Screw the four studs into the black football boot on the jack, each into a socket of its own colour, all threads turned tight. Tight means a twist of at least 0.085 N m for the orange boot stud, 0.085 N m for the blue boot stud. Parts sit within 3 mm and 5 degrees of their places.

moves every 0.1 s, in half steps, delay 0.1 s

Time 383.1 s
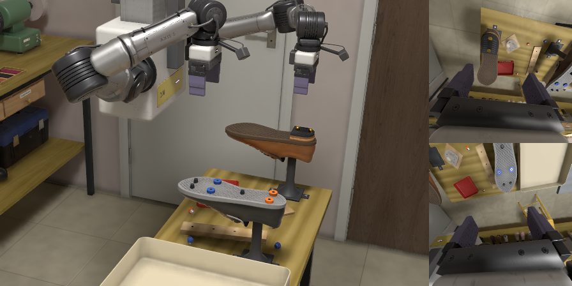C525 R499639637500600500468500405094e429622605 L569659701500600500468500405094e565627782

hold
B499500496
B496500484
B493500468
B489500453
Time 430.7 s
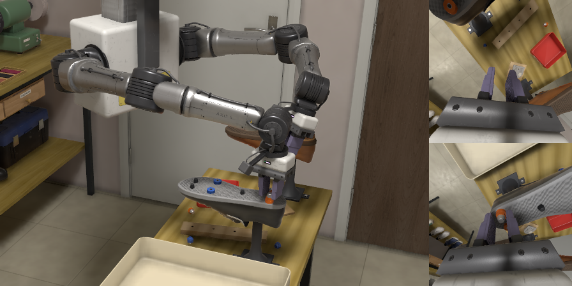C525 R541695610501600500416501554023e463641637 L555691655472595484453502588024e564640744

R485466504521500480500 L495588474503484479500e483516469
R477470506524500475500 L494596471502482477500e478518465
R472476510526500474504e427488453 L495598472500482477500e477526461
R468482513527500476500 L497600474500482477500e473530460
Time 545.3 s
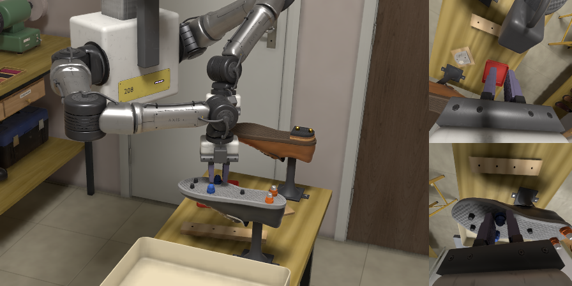C525 R509699633500600500596500527023e429651617 L511687674500596474400500499018e548601747

R500500500500392500500
R500502500500412500500e500500500
R500500500500436500476
R500498500499464498500
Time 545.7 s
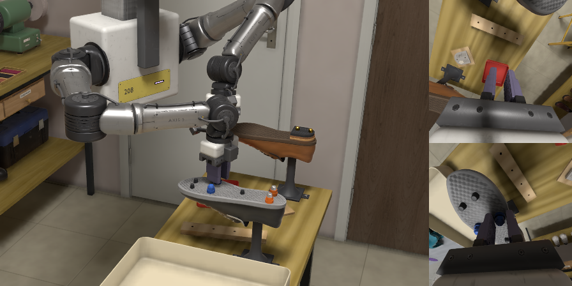C525 R509699633499600500554500584023e429652617 L511687674500596473400500499018e548601747

R500500500500486500500
R500500500500496500500
hold
hold
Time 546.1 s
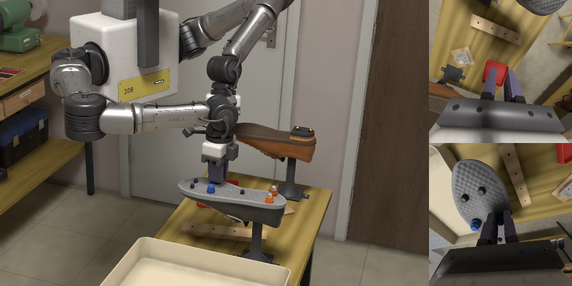C525 R509699633500600500544500590014e429652617 L511687674500596473400500499018e548601747

hold
hold
R501500502500548500500
R501500502500594500500e500496500 Le498500501
R501500502500610500500
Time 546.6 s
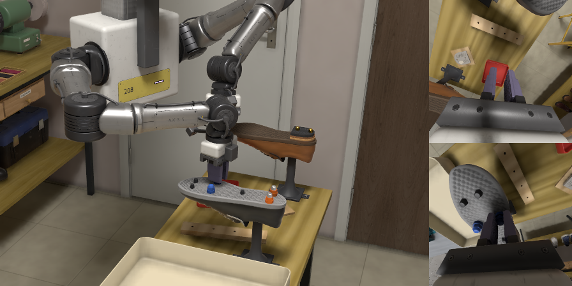C525 R509699633499600500571501570014e429652617 L511687674500596473400500499018e548601747

R501500502500612500500
R501500502502612499500e500498500
R501500502500612500500
R501500502500610500500
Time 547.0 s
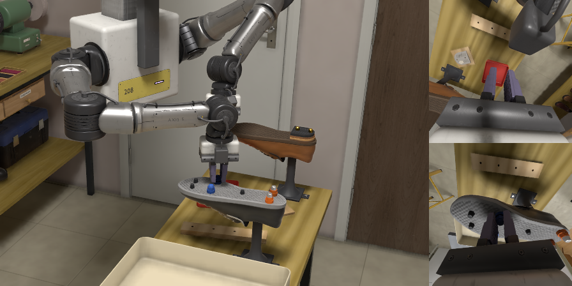C525 R509699633500600500600500494014e429651617 L511687674500596473400500499018e548601747

R501500502500610500500e500498500
R501500502500610500500 Le504506501
R501500502500610500500e500496500
R501500502500612500500
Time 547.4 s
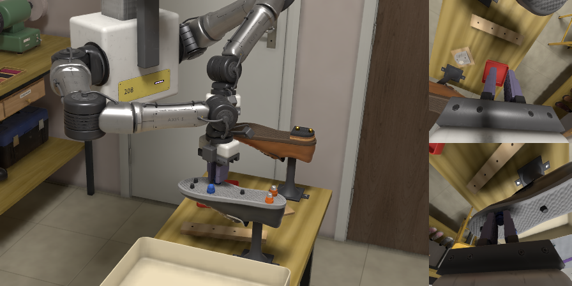C525 R509699633500600500563500422014e429651617 L511687674500596473400500499018e549602747

R501500502500612500500e500496500
R501500502500610500500
R501500502500610500500e498492501
R501500502500610500500
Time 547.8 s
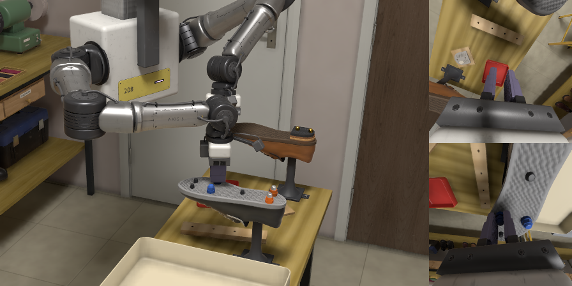C525 R509699633500600500484500401014e429650617 L511687674500596473400500499018e549602747

R501500502500610500500
R501500502499612498500
R501500502499612498500e500494500
R501500502500610500500
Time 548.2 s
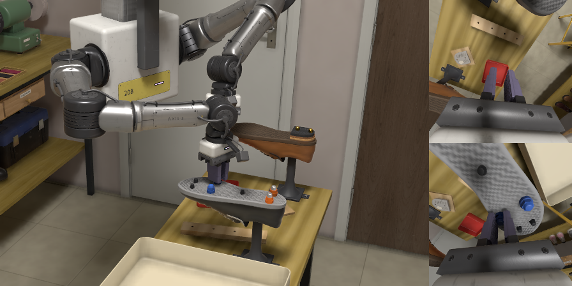C525 R509699633500600499416500446014e429650617 L511687674500596473400500499018e549602747

R501500502502610499500
R501500502499612498500
R501500502500612500500e500496500
R501500502500610500500
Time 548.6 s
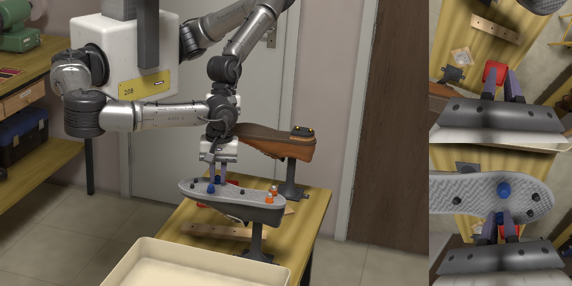C525 R509699633500600499403500526014e429649617 L511687674500596473400500499018e549602747

R501500502500606500500
R501500502502590499500e498492501
R501500502500568500510
R501500502500538500509
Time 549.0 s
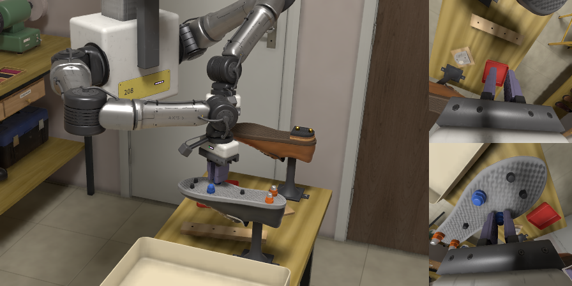C525 R509699633499600499440500580014e429648617 L511687674500596473400500499018e549602747

hold
hold
hold
hold
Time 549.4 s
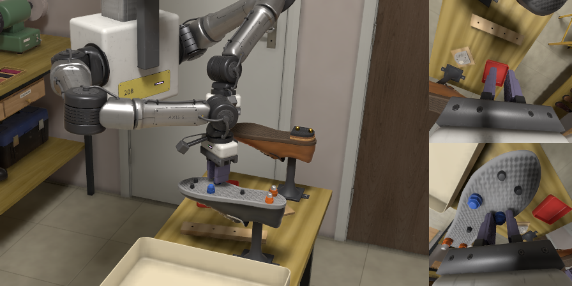C525 R509699633499600500445500583023e429648617 L511687674500596473400500499018e549602747

R500498500500492500500
R500500500500454500500
R500500500500412500500
R500500500500394500500
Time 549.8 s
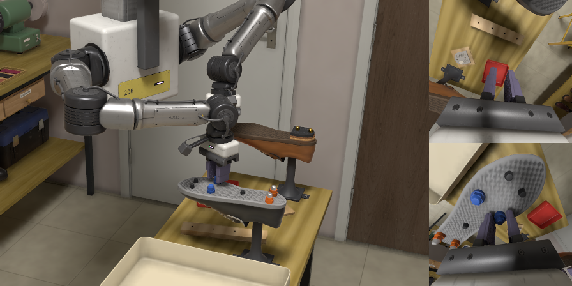C525 R509699633500600500420500560023e429649617 L511687674500596473400500499018e549602747

R500500500500390500500e496498499
R500500500500390500500
R502500499500390500500
R500500500500388500500
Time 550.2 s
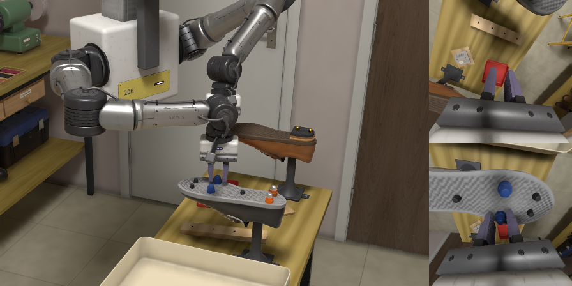C525 R509699633500600500402500482023e429649617 L511687674500596473400500499018e549602747

R500500500500388500500e496498499
R499500498500390500500
R500500500500390500500
R500502500500390500500
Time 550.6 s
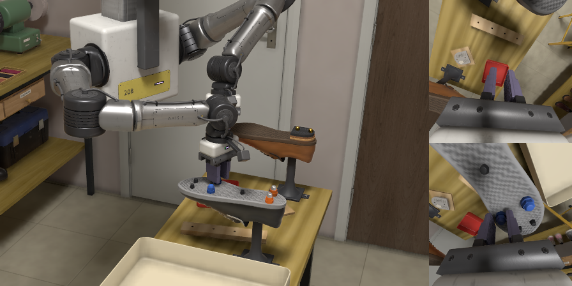C525 R509699633501600500448500415023e428650617 L511687674500596473400500499018e549602747

R500500500500390500500e500500500
R500498500500390500500
R500500500500388500500
R500502500500388500500e500502500
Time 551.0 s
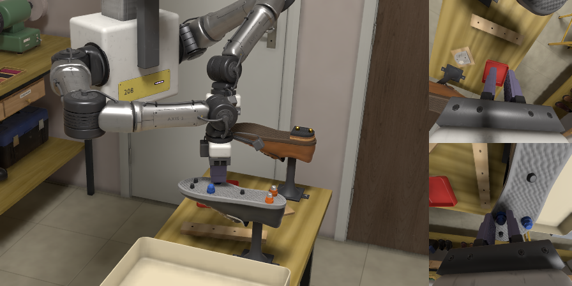C525 R509699633500600500528500404023e428651617 L511687674500596473400500499018e549602747

R500500500500390500500
R500500500500390500500
R500500500500390500500e500502500
R500500500500388500500
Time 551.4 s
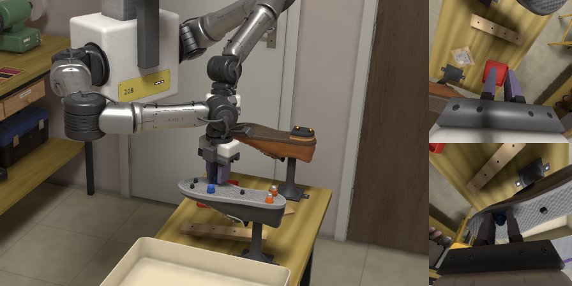C525 R509699633500600501590500456023e429651617 L511687674500596473400500499018e549602747

R500500500500388500500
R500500500500390500500e500500500
R500500500499390498500
R500500500499390498500
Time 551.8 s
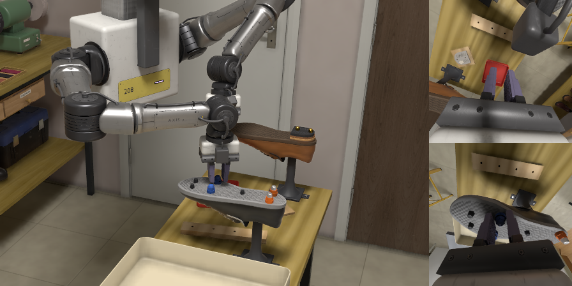C525 R509699633500600500593500537023e429652617 L511687674500596473400500499018e549601747

R500500500500394500500e502496501
R500498500500412500500
R500498500500436500476
R500500500500462500500
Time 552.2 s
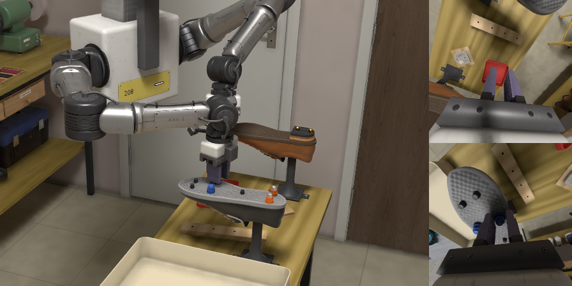C525 R509699633500600500551500586023e429652617 L511687674500596473400500499018e549602747

R500502500500484500500
hold
hold
hold
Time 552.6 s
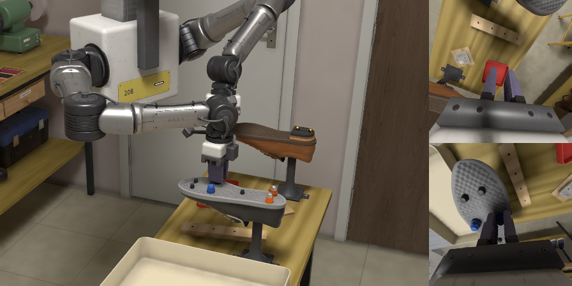C525 R509699633500600500544500590014e429652617 L511687674500596473400500499018e549602747

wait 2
R501500502500544500500
R501500502500586500500
R501500502500602500500e500494500
R501500502500602500500
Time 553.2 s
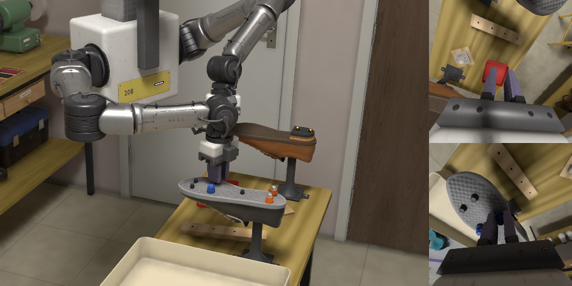C525 R509699633500600500582500557014e429652617 L511687674500596473400500499018e549602747

R501500502500604500500
R501500502500604500500e500500500
R501500504500602500500
R501500504500602500500e500496500
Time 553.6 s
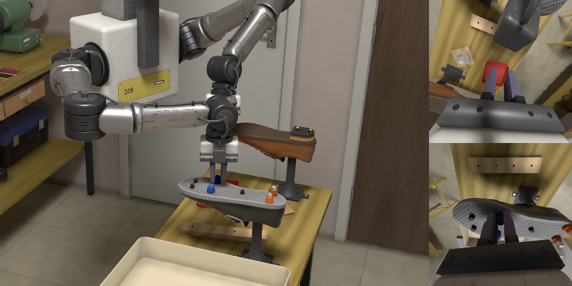C525 R509699633500600500599500483014e429651617 L511687674500596473400500499018e549602747

R501500504500602500500
R501500502500602500500
R501500502500602500500e498492501
R501500502500602500500
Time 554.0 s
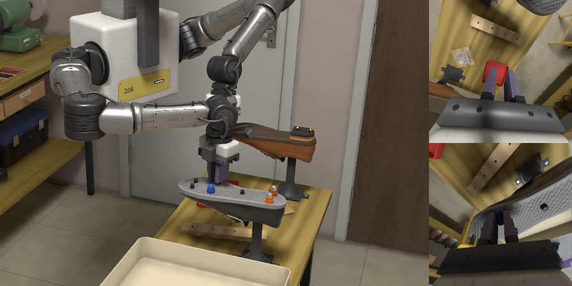C525 R509699633500600500559500419014e428651617 L511687674500596473400500499018e549602747

R501500502500602500500
R502500501500602500500
R502500501500602500500
R502500501500602500500e500496500
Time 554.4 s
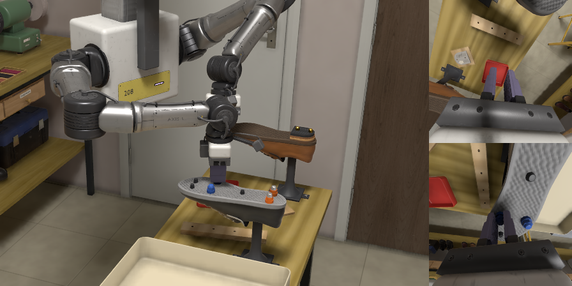C525 R509699633500600500487500401014e429651617 L511687674500596473400500499018e549602747

R501500502500602500500
R501500502499602498500e500494500
R501500502499602498500
R502500501502602499500
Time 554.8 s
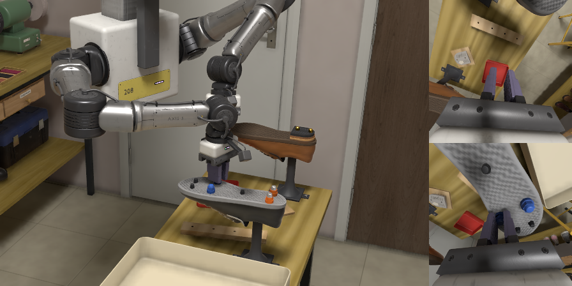C525 R509699633500600499421500438014e429650617 L511687674500596473400500499018e549602747

R502500501502602499500e500496500
R501500502500602500500
R501500502500602500500
R501500502500600500500e498494501
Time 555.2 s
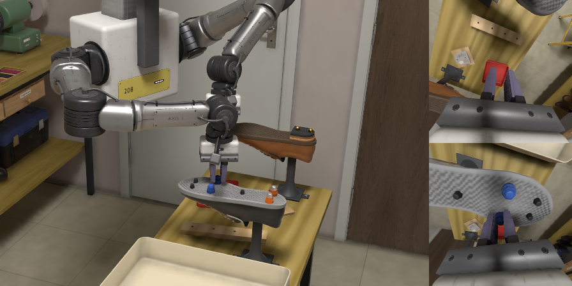C525 R509699633500600500400500501014e429649617 L511687674500596473400500499018e549601747

R501500502500586500500
R501500502500570500500
R501498502500552500500
R501498502500538500500
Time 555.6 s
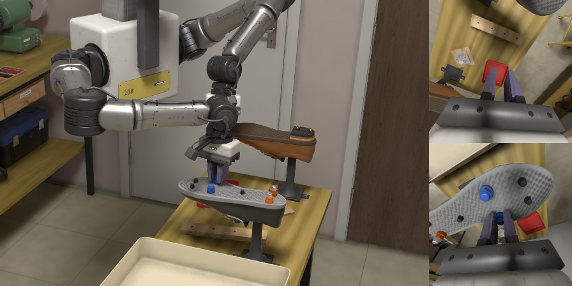C525 R509699633500600500419500559015e429649617 L511687674500596473400500499018e549602747

R501498502500524500500
hold
R500498500
hold
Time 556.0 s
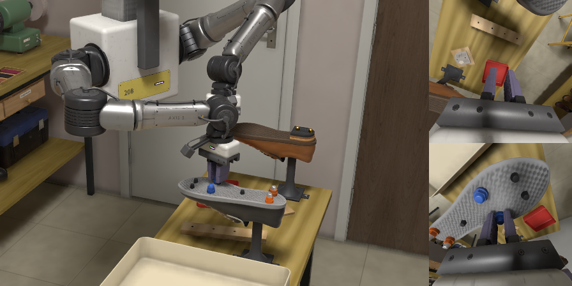C525 R509699633500600500425500566015e429649617 L511687674500596473400500499018e549602747

R500498500500502500510
R500498500500502500508
hold
hold
hold
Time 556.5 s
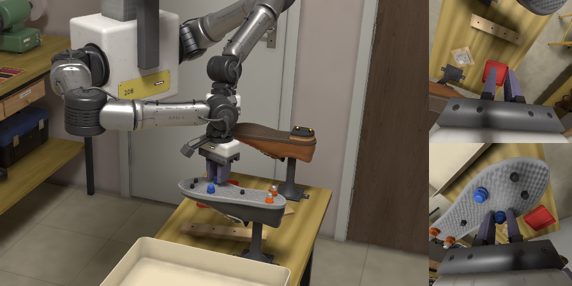C525 R509699633500600500426500567023e429649617 L511687674500596473400500499018e549602747

R500490500
R498474499
R491452496
R479438493
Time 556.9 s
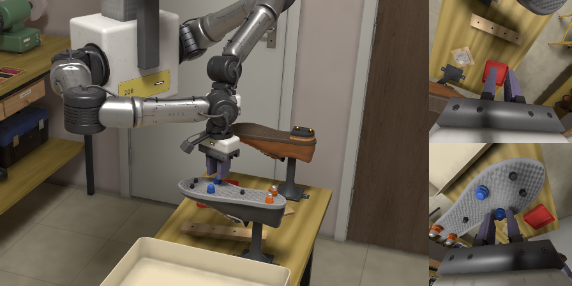C525 R508693633500600500426500567023e428646617 L511687674500596473400500499018e549602747

R465436487
R452440484500500500526e452468492
R452452484e450474493
R459462486e457482495
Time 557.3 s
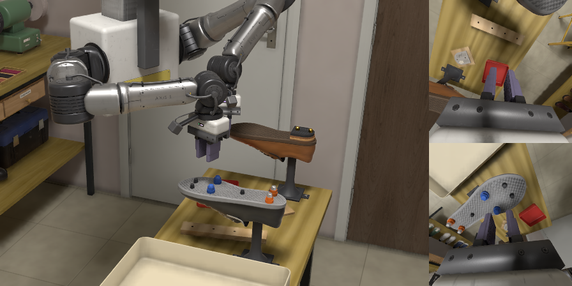C525 R499681630500600500426500567023e419640616 L511687674500596473400500499018e549602747

R470476489e472490497
R482484495
R493492498
R498498499
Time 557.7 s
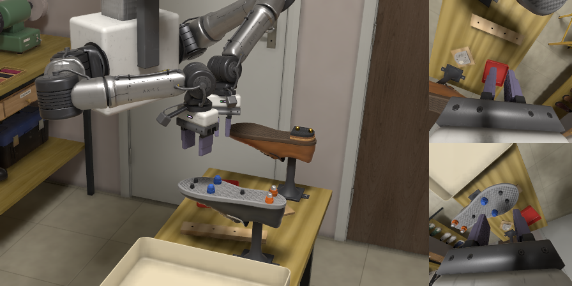C525 R495677628500600500426500567049e414638615 L511687674500596473400500499018e549602747

hold
hold
hold
hold
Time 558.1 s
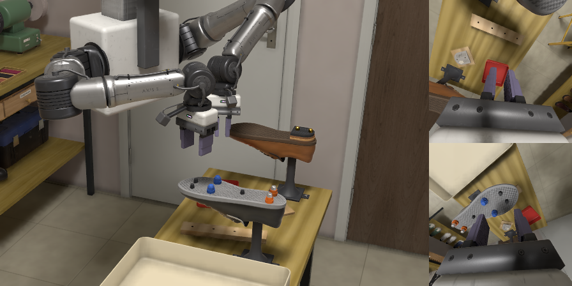C525 R494677628500600500426500567049e414638615 L511687674500596473400500499018e549602747

hold
hold
hold
hold
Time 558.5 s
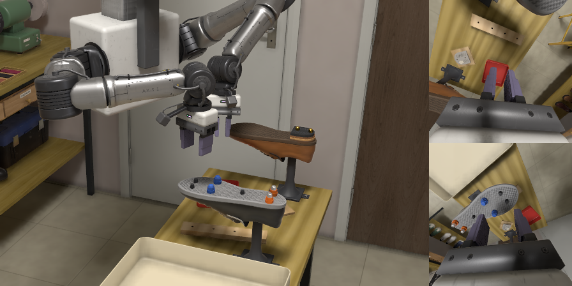C525 R494677628500600500426500567049e414638615 L511687674500596473400500499018e549602747

done
